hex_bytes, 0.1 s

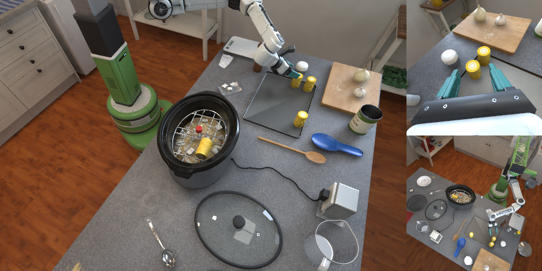R 428 768 922, 80 57 19, 23 -1 -97, 66. Base. Camera 886, -2 82 57, 100 3 0

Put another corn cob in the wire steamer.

7D07EC82C80680580B4BF800800800
